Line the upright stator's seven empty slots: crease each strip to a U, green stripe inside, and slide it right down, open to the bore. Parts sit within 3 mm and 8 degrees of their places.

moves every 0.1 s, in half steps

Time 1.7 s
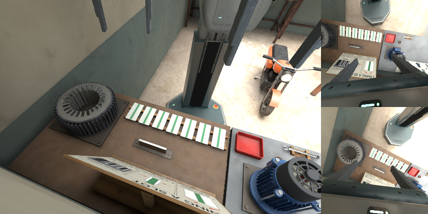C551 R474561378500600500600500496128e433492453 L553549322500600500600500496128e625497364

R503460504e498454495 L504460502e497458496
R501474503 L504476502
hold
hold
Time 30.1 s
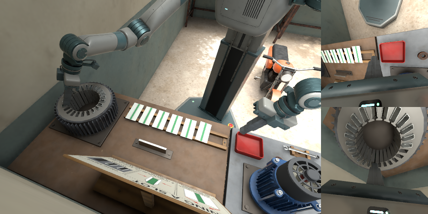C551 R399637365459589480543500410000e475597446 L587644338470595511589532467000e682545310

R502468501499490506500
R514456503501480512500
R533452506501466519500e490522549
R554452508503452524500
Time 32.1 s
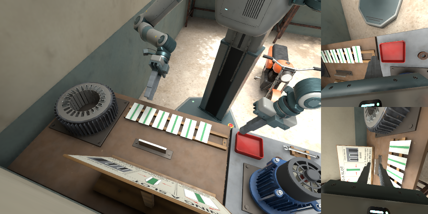C551 R492634370471549418519587545031e477614503 L587644338470595511589532467000e682545310

R651534505508444572500
R651534500508446574508 L496498503500500500507
R649538499508450574500 L484500505499500497500
R649540497509452577509 L464500508498500495508
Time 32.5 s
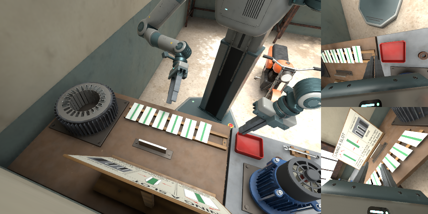C551 R518640371479542412466582547046e483619499 L586644338470595511589532468004e681545310

R643544494513456579500e543536430 L434502513497500489500
R641548490514460582505e551538416 L410506516495500484512
R632550486516466581500 L395512519492500480500
R620554482519472580500 L395520519491500477508
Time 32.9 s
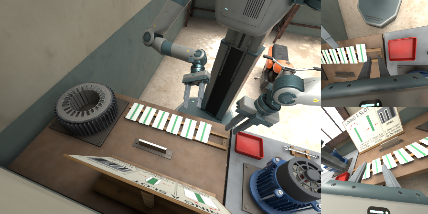C551 R541648369481540410423551539060e492626486 L573646339478597509591524467024e660546304

R601552479522480575500 L408526517490500477500
R580548476522486566500 L426532516491500475500e340512500
R553542476520492553500 L449536512491500477500e370512506
R529536475518496539500 L469536508492498480500e397514511
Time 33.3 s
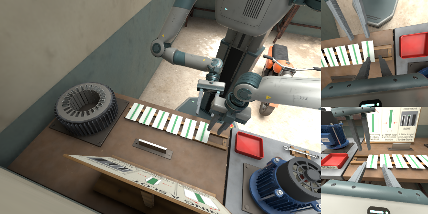C551 R556657365473541413407511534060e504632471 L559651342492600504594509466032e632548302

R511526479513498523500 L487532504492498485500
R502516483 L494524503494500490500
R498508490 L499514502497500494500
R498502495500500500500
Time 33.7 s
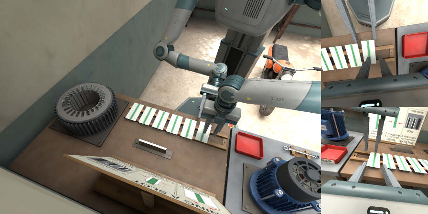C551 R558661361469542415406499534060e508632465 L557656342500600501594500466032e623551304

R499500497
R498500499
hold
hold
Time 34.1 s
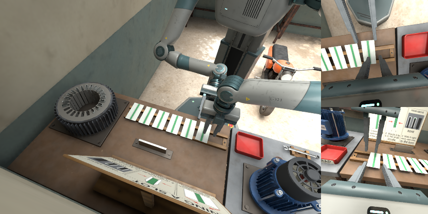C551 R557661360469542415406499534060e508632465 L557656342500600501594500466032e622551304

hold
R505496503498506499500 L508504520499508497500
R508496502498510499500 L514512537497512496500
R506502497498510499500 L517520545497512494500
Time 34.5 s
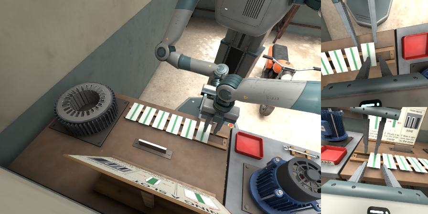C551 R558661360467542416407500537060e510633465 L558657345502600500593498462032e621551304

R498510490 L514524537495508493500
R491516482 L509528523497502494500
R489516478 L503530511
R492510480 L503524504
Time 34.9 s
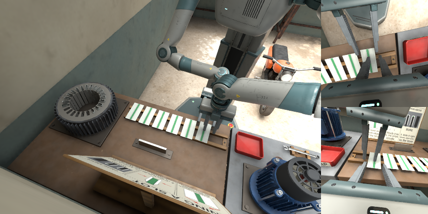C551 R557663357465542416408500539060e512634463 L560662349505600498592495461032e617555306

R496506487 L503518499
L504510502
hold
L502506501
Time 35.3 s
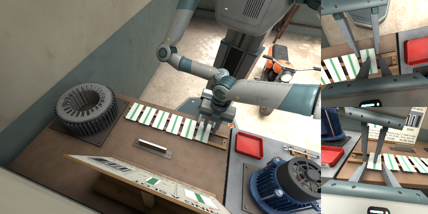C551 R557664356465542416408500538060e512633462 L560663349504600498592495461032e617557306

R497500501500500500495
hold
R500498500500500500495
hold
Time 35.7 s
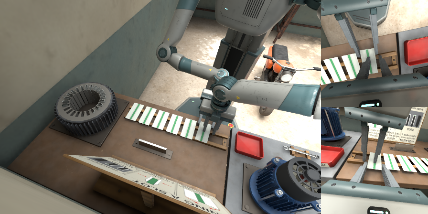C551 R557664356465542416408500538054e512633462 L560663349504600498592496461032e618557306

hold
R499496502
R499492502500500500495
R499488502
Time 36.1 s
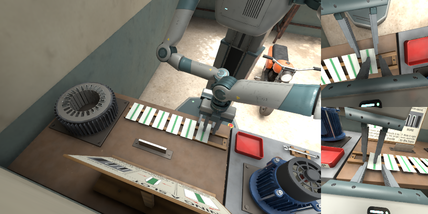C551 R557663356465542416408500538053e512633462 L560663349504600498592496461032e618557306

R499484502
R499482502500500500505
R499482502501500498505
R499486502500500500505
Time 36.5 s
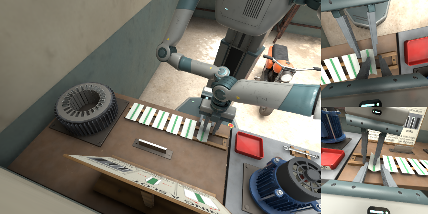C551 R557661356466542416408501538043e511633461 L560663349504600498592496461032e618557306

R499490502500500500505
R500494500500500500506
hold
R500498500
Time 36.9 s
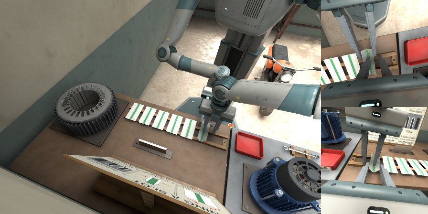C551 R556660356466542416408500538039e511633461 L560663349504600498592496461032e618557306

hold
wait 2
L499498502500500500500
hold
hold
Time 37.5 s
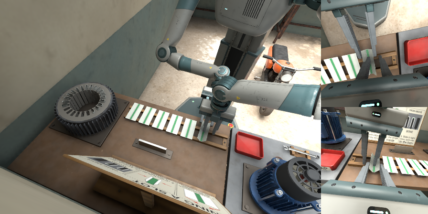C551 R556660355466542416408500538039e511633461 L560663349504600499592496461032e618557306

hold
hold
R501506503500500500503 L504504502498500499500
R501514503 L504506500
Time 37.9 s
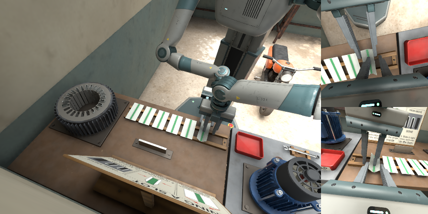C551 R556660355466542416408500538042e511633461 L560663349504600498592496461032e618557306

R501520503500502500500
R498522504 L504504502499500497500
R501516503 L504492502
L502478501
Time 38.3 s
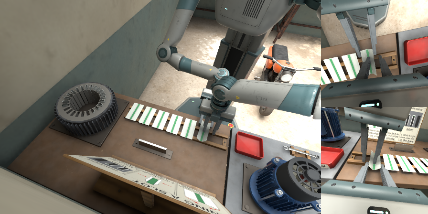C551 R556663356465542416408500539042e512633462 L560663348505600498592495461032e617557306

L501462503
R499500502500500500492 L498454504500500500492
L486458509502500505500
R499498502500500500492 L474466511504500509492
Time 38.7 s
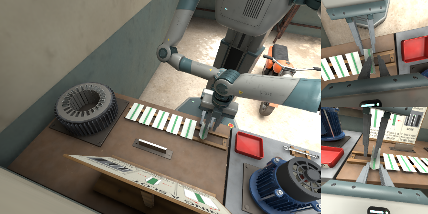C551 R556664356465542416408500539030e512633462 L559656349503600498592496461015e618553305

R501496503500500500492 L470480514504500509500
R501494503500500500492 L473492513502500505494
R501494503500500500492
L492500507500500500497
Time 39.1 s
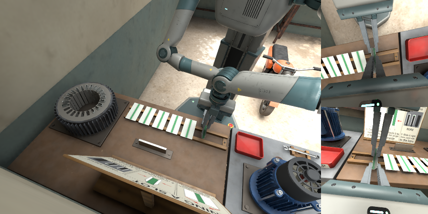C551 R556663356465543417408500539019e512633462 L555655350500600500592500461001e617553305

R499498502500500500497
R501498503500500500494 L501498503500500500497
hold
L501500503
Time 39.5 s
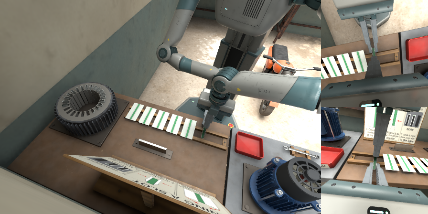C551 R557663356465543417408500539013e512633462 L555655351500600500592500461000e617553305

R499498502 L499508502e496498500
R499496502 L499516502
L499518502
L501518503
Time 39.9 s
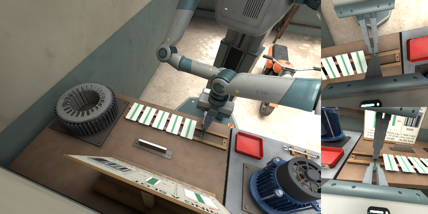C551 R556663356465543417408500539013e512633462 L555657350500600500592500461000e616553305

L501512503
hold
R502498501
hold
hold
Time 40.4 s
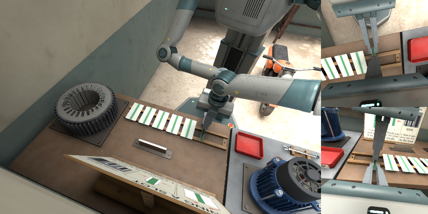C551 R556663356465543417408500539013e512633462 L555658351500600500592500461000e616554306

hold
R501498503500500500495
hold
R501498503500500500496
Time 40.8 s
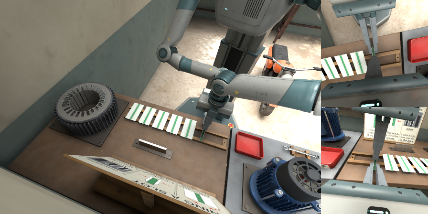C551 R556663356465543417408500539010e512633462 L555658350500600500592500461000e616554306

hold
R501498503499498502496
hold
hold
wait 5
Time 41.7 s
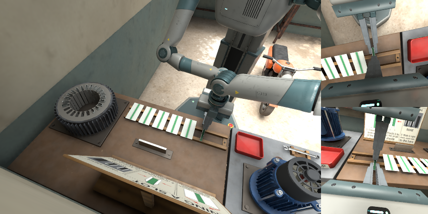C551 R556663356465542417408500539010e512633462 L555658351500600500592500461000e616554306

R501498503498500499510
R501498503498500499504
R499498502
R499498502500500500500
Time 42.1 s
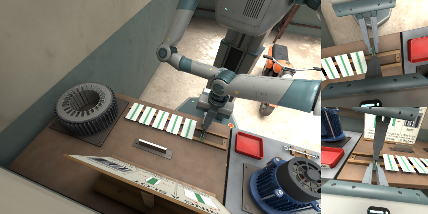C551 R557663356465542416408500539014e512633462 L555658351500600500592500461000e616554306

hold
hold
hold
R500498500500500500497
hold
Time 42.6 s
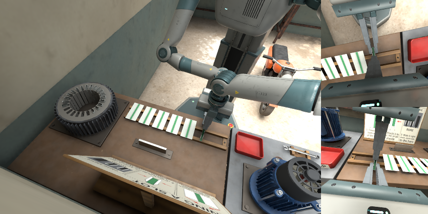C551 R557663356465542416408500539011e512633462 L555658351500600500592500461000e616554306

R500498500500500500497
hold
hold
hold
R499498502500500500504
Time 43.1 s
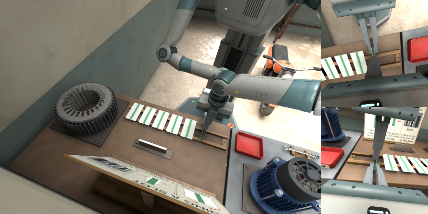C551 R556663356465543417408500539010e512633462 L555658351500600500592500461000e616554306

hold
R499498502500500500496
hold
hold
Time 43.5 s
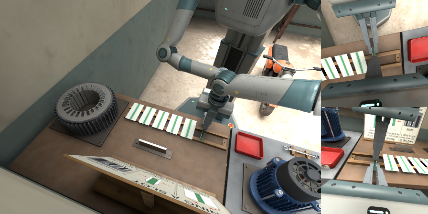C551 R556663356465543417408500539011e512633462 L555658351500600500592500461000e616554306

R501500503
hold
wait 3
L502490501501500503500
R501496503 L505476498503500506500
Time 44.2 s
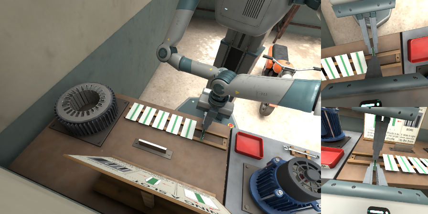C551 R556663356465543417408500539011e512633462 L555658351500600500592500461000e616554306

R501490503 L517458493507500517500
R501480503 L534444486511500526500
R501472503 L556442480514500534500
R503468504 L568444474514500537500
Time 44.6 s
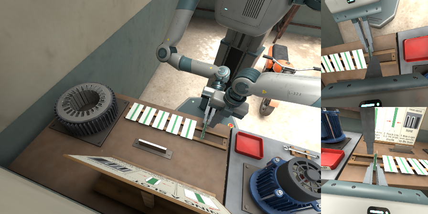C551 R557660356465543417408500539011e512633462 L561649348485599506591517461000e634551303

R503470504 L568456474513500532500
R500476504 L557468478511500526500e645482513
R500484504 L536482487
hold
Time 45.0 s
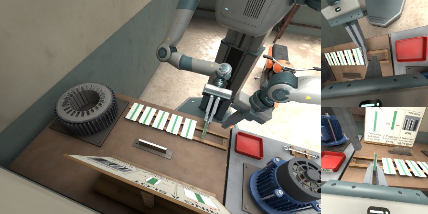C551 R557656356465543417408500539011e511633461 L570644344470595512587532463000e660548304

hold
L499498502500500500500
hold
hold
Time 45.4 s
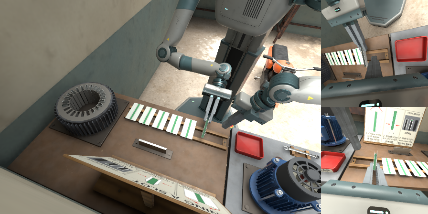C551 R557656356465543417408500539011e511633461 L570644344470595512587532463000e661548304

R487482504489502492500
R469464507479504480500
R445446510468508465500
R430438508463512454500
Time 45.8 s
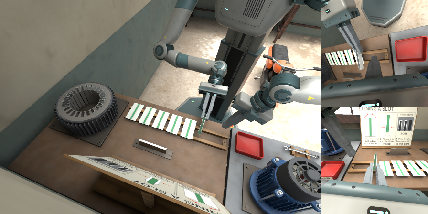C551 R551650357468537413410517541011e507632466 L570644344470595512587532463000e662548304

R409434509458516442500e436482575
R393430510457520432500
R380430509459522424500
R373430510462526421500
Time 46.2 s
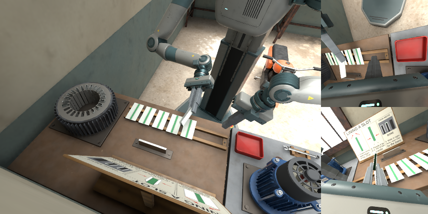C551 R533639358470529409431559541011e497629479 L570644344470595512587532463000e662548304

R368432510465528421500
R368434510469530421500 L501498503
R366438511471530422500e460472551
R362442509474532421500e461472540
